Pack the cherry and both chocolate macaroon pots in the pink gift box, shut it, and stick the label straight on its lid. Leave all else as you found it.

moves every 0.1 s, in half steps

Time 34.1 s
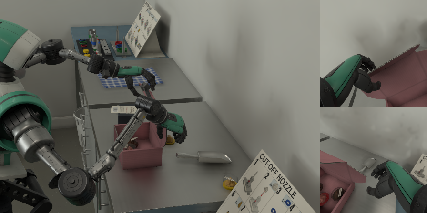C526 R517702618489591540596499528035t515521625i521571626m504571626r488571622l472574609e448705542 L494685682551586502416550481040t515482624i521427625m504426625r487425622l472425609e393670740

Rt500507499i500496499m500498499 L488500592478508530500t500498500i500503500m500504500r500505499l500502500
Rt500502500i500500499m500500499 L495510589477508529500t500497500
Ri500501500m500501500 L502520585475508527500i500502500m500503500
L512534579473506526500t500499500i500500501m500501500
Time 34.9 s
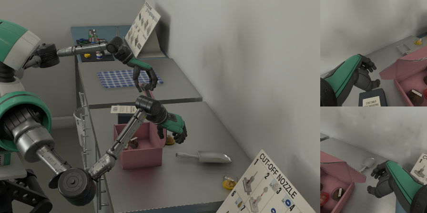C526 R517702618489591540596500528032t515523625i521570625m504570625r488571622l472573609e448705541 L495697711514593466402508481032t515477624i521429625m504430625r487429621l473427609e385678747

L501532513487504513500
L500514502492502508500
hold
hold
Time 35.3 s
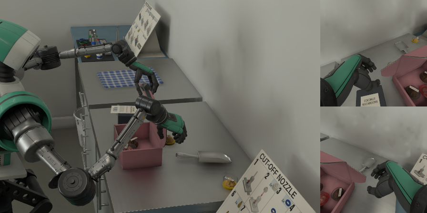C526 R517702618489591540596500528032t515523625i521570625m504570625r488571622l472573609e448705541 L495701713507591459402500483032t515477624i521429625m504430625r487429621l473427609e387679746

L498500500
hold
hold
hold
R497498512500502500500t500503500i500499500m500498500r500497500l500497500 L503500488500498500500t500497500i500503500m500503500r500502500l500503500
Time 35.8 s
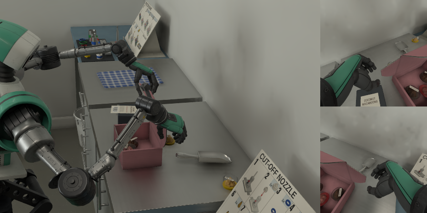C526 R517702618489591540596500528032t515523625i521570625m504570625r488571622l472573609e448705542 L495702713507591459402500482032t515477624i521429625m504430625r487429621l473427609e387679746

R492498523500504500500t500506500i500497500m500495500r500495500l500495500 L506500477500496500500t500495500i500505500m500505500r500504500l500505500
R490500533500506500500r500495500l500495500 L508500467502494500500i500505500m500505500l500505500
R490500535500508500500t500505500i500496500m500495500r500495500l500495500 L506498465502492500500t500496500i500505500m500505500r500504500l500505500
R493500529500510500500t500505500i500497500m500495500r500495500l500495500 L505498468500490498500t500496500i500505500m500505500r500504500l500505500
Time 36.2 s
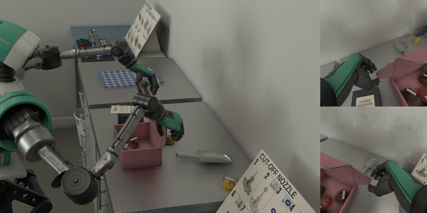C526 R515702624490591540597500524022t515529625i521567625m504565625r488566622l472568609e450706544 L496702707509591460402500479022t515472624i521435625m504435626r487433621l473432609e389679745

R493498521500512500500i500496500m500495500r500495500l500495500 L503498478500488498500t500496500i500505500m500505500r500504500l500505500
R495500511500512500500t500505500i500496500m500495500r500495500l500495500 L500500490500488500500t500496500i500505500m500506500r500504500l500505500
R497498505502514500500t500505500m500495500r500495500l500495500 L499498494500486500500t499496500i500505500m500506500r500504500l500505500
R498500501500514500500t500505500i500496500m500495500r500495500l500495500 L499498498500486500500t499496500i500505500m500506500r500504500l500505500
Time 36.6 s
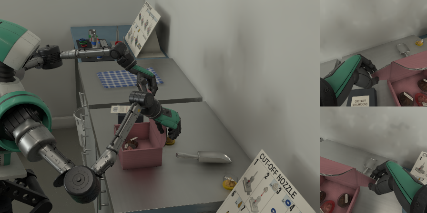C526 R515702627494591541599500516012t515534625i521562625m504559625r488560622l472562609e451706545 L497702704513591461405501470011t515467624i521441626m504442626r487438621l473439609e389678744

R498500500500514500500t500505500i500496500m500495500r500494500l500495500 L499498498500486500500t500496500i500506500m500506500r500504500l500505500
Rt500505500m500495500r500494500l500495500 Lt500495500i500506500m500506500r500504500l500505500
Rt500505500i500496500m500495500r500494500l501495500 L500500500500496500500t500495500i500506500r500504500l500505500
Rt500500499i500496501m500500499 Lt500499499i500502499m500501499r500506500l500506500
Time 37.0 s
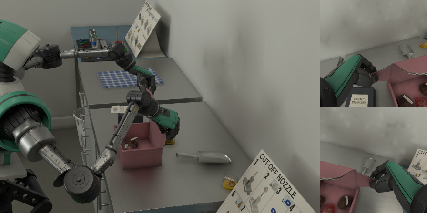C526 R514702627496591542600500510003t515538625i521558625m504555626r488553622l472555609e451706545 L497701704515591462407501464002t515464625i521447626m504447627r487443621l472445609e389677744

Rt500500499i500496500 Lt501493497i500503498m500503498r500509500l500506500
Ri500495500l500499500 Lt502487495i499506497m500504497
Rt500505499i500498499m500498500r500499500l500498500 Lt502482493i499505496m500505497
Rt501512497i500496498m500496499
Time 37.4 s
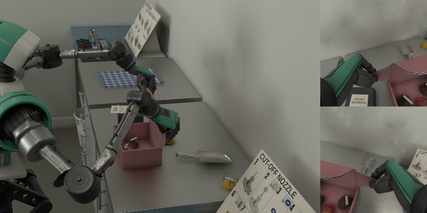C526 R515702627496591541600500510002t515538624i521554626m504556625r488550622l473553609e451706545 L497701704515591462407501464000t515463624i521450626m504448625r487452621l472451609e389677744

R496498499500508500500t502517494i499493497m501494498 L494500499500492500500t502482494i500507497m500506498r500501500
R488498499500522500500t502517493i499492496m501494497 L486498497500478500500t502484495i500509497e490486506
R480500499500534500500t501516494m501493497 L481498495500464500500t502485495m500508497e490480506
R475500500500540500500i500492497 L476498490500460500500
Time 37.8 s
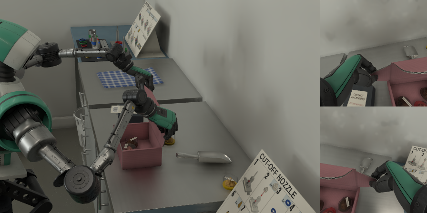C526 R513702627502591542600500497000t515541624i520554625m504556626r488550622l473552609e451705545 L495701704520591464412501452000t515461624i521449626m503447626r487453621l473451609e388675745

R473500502500540500500 L475500486500460500500
R470500503500540500500t502515494 L475500484500460500500
R467500509500540500500 L476500478500460500500
R463500516500540500500m500491496e525500535 L476500470500460500500i499508496m502509495
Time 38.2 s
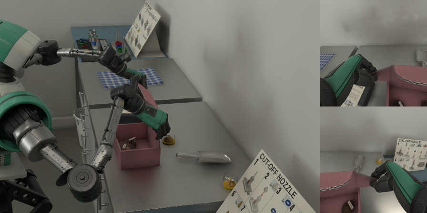C526 R508702627514591539595499469000t514542624i521554625m504557626r488550622l473552609e454706548 L491701701530591472430502429000t514461624i521449625m503446626r487453621l473451609e388673745

R464500522500536500500e528492538 L476500461498464500500
R464500529501528502500e530486538 L480500456498472500500
R468502531501518502500e527488535 L486500456500482500500
R473502535500508502500t502514495i499489496m500494497e522486528 L492502455500492502500i499512495m500506498
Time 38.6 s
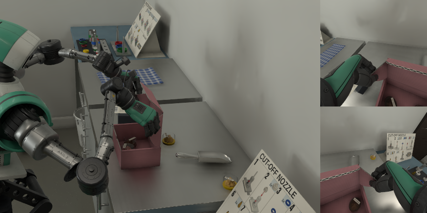C526 R501702631522591536586499449000t516542624i521556626m504553625r488550622l473552609e459704555 L487701694537591479446502416000t516461624i521446626m505450624r487453621l473451609e393671740

R482504533e518482519 L497502460
R489504530500496502500i499490496m500498499e513482513 L502502467500504502500t499485494i499512495m500502499
R492504523500494502500e508490508 L504502476t497484494m500499500
Rt497514494
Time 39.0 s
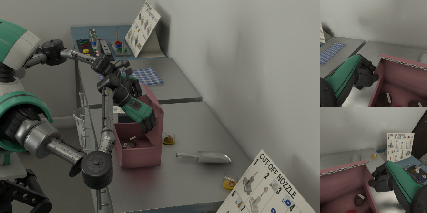C526 R498702635523591535585499448000t519541624i520558626m504550623r488550622l473552609e462701558 L486701690536591479447502415000t519461624i521443627m504453623r487453621l473451609e396670738

L501502488t495487495i499515495m500501500
Rt496512495i500487496
L502502490
Rt496510496i500490497 Lt495490496i499512496
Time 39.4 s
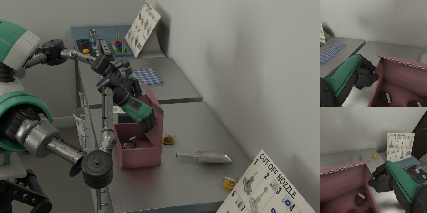C526 R498702636522591535586499448000t519541624i520559626m504550623r488550622l473552609e462700558 L486701689537591480447502415000t519461624i521442627m504453624r487453621l473451609e396670737

R501504502502494500500t498504499i500496499 L503502495498508500500t498496499i500505499m500500499
R504502499502490500500t500499500i500501500e493488480 L502502499498510500500t501500500i500499500m500499500
R508502492500488500500t500499500m500502500r500502500l500502500 L502500509500514500500t500501500i501498500m500498500r500498500l500498500
R514500485500484500500t500499500i500502500m500503500r500503500l500503500 L504498517500516500500t500501500i500498500m500497501r500497500l500497500
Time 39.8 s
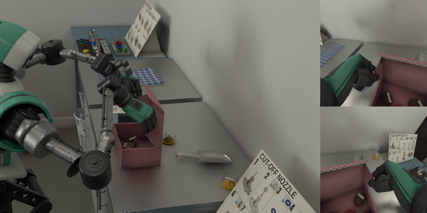C526 R499702635521590537588499453001t519540624i520561626m504551623r488551622l473552609e460699555 L486701690536591478442503418001t520462624i521440627m504452624r487452621l473450609e395670739

R521498472500476500500t500498500i500502500m500504500r500504500l500504500 L507496532500524500500t499502500i500498500m500496501r500496500l500496500
R526494459500470498500t499494500i500505500m500507501r500506500l500506500 L507494547500530498500t499505499i500495499m500493500r500494500l500495500e456506537
R530490452499464496500t498488500i501510499m500508501r500516501l501510500 L507490557501536496500t497511500i500490499m500488501r500484501l499487500
R530488452499462494500t497484500i501513499m500517501r500520500l500517500 L507490557501538494500t497515500i500488498m500483500r500480501l499484500
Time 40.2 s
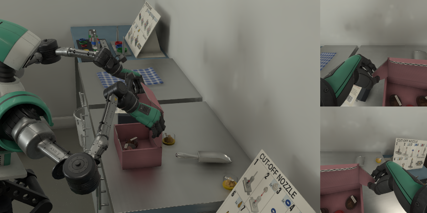C526 R505701627514590540596497473016t518532624i520567626m504559624r488562622l473561609e452693540 L488699699531590471426504432017t518469624i521433626m504442624r487441622l472441609e387672745

R530486460499462494500t497481500i501515499m500515501r500521500l499516501 L510490552503540495500t497518500i500486499m500481501r500479500l499479500
R527488472499462494500t498481500i500516500m500517501l499518501 L513492542503540495500t498519500i500486499m500481500r500481500l499481501
R527488484500462492500t499486500i500511500m500516501r500512500l500514500 L516490528503538495500t498514500i500488500m500484501r500486500l500485500
R525490491500462492500i500505500r500508499l501509499 L519492517504538493500t499508500m500489500r500490500l502492500
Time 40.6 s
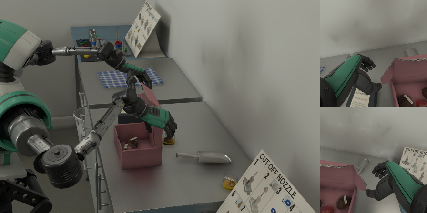C526 R510698622507590543600492500056t515512625i521585625m504580625r488581622l472582610e441680529 L490698707526590465411508455056t515489624i521417625m504419625r487418622l472418610e381675749

R521490497500462490500l500506499 L518488510506538491500l501494499
R519490498500464490500 L516490510506536491500
R515492499500472490500r500501500 L513492507504528491500e500504500
R510494500500480492500l500501500 L509496504504520493500
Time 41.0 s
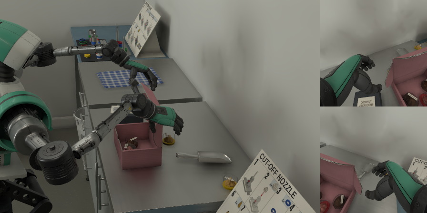C526 R513697622503590544596486522060t515510624i521585625m504584625r487585621l472586609e439676528 L493696708523590463404515477060t515491624i521416625m504416625r487415622l472414609e381677749

R506498501499488494500 L504498501503512495500
R502498500
L500498500
hold
hold
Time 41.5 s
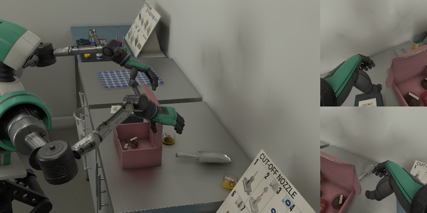C526 R514696622504590544595484526060t515509624i521585625m504584625r487585621l472587609e438676528 L494696708523590463403516480060t515491624i521416625m504416625r487415622l472414609e381677749

R502500500499494498500 L504500499502506499500
R507498506499488496500 L511500498503514497500
R511498513497480495500 L518498492505522495500
R515496524496472493500 L524496485505530495500
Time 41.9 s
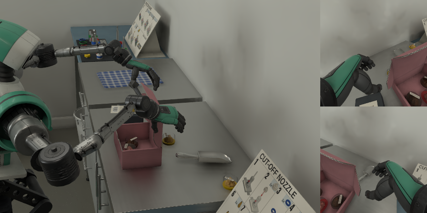C526 R515696623502590543593482533060t515509624i521585625m504584625r487585621l472587609e440679529 L495696708521591463402518489060t515491624i521416625m504416625r487415622l472414609e383678748

R512496534496466491500 L525494473508534494500
R504494542496466489500 L523494464510534492500
R493494539495470488500 L509494461510530492500
R482496531494474490500 L498496465508526494500
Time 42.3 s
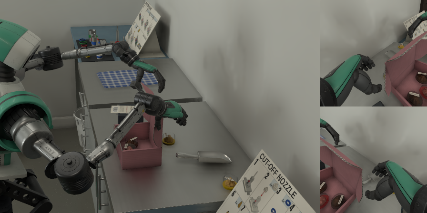C526 R516695630499592540581477554060t515510624i521585625m504584625r487585621l472587609e448690536 L500695701517592465403522513060t515491624i521416625m504416625r487415622l472414609e390680744

R477498525495478495500 L489498469505522497500
R478500524497482497500 L489500471504518499500
R480500524496484499500 L490500471504516501500
R480502524496484499500 L493500468504516501500
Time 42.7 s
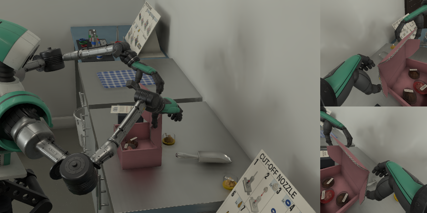C526 R511695635496593536572477565060t515509624i521585625m504584625r487585621l472587609e451693540 L498695695513593466406523527060t515491624i521416625m504416625r487415622l472414609e392680742

R481500528496484499500 L498502467504516501500
R484502531496482499500 L499502463504516501500e518494484
R485502536t501500500 L501502461504512501500t501499500e518490484
R488502534t501501500 L504502464
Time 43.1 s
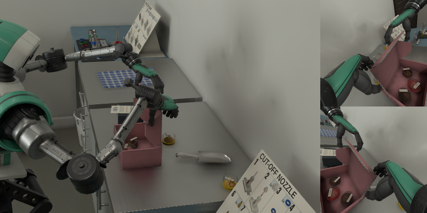C526 R508696641493594533564479573062t514508624i521585625m504584625r487585621l472587609e455696545 L497695688508594468410521538062t514492624i521416625m504416625r487415622l472414609e395679739

R492500525500500500500 L504502476t502497500
Rt502503500
Lt502496501
L500500498t502496501
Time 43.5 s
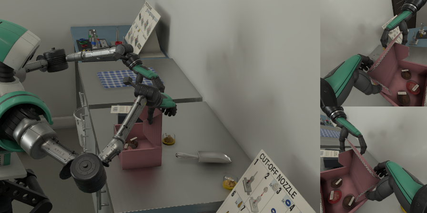C526 R507696644493594533564479574062t514508624i521585625m504584625r487585621l472587609e456697547 L498696685508594468410521538061t514492624i521416625m504416625r487415622l472414609e396679738

hold
Rt503503500 Lt502496500
hold
R498502500t503504500 L500502500t502497500
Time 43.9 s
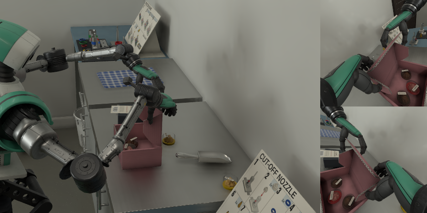C526 R507696644493594533564479574061t515509624i521585625m504584625r487585621l472587609e456697547 L498696685508594468410521538060t515490625i521416625m504416625r487415622l472414609e397679738

R492506498501500494500 L492506498501500494500
R483510494503500488500 L482510498503500488500t502498500
R471518491505500479500e458474443 L470518495505500479500
R464526489507502471500 L463524493505500470500
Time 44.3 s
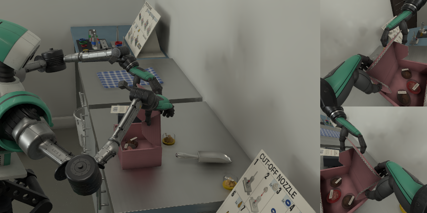C526 R505698643500594535562473573059t516511624i521585625m504584625r487585621l472587609e452695541 L495698685516594470412527539059t515490625i521416625m504416625r487415622l472414609e392681742

R459532490508502467500t501501501 L459532492506500466500
R461536493508500467500 L461536491506500466500t502499500
R466536496508498467500t501500501 L467538492507500469500t501500500
R472536497507498471500t501500500 L473538493507500471500
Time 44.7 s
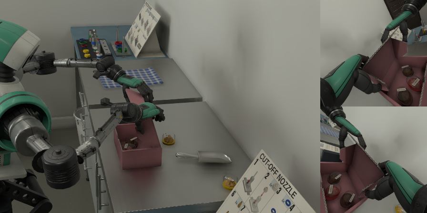C526 R499704641520590539556457571059t515510625i521585625m504584625r487585621l472587609e439678528 L489703684535590474419543540059t515489624i521415625m504416625r487415622l472414609e381687749

R472536497505498481500 L477538492505502481500
R472538495 L475540492502502490500t501500500i501502500e472516512
R475540492500500500500 L477540494500500500500
R478540491498500508500i501498500 L478540499498500508500
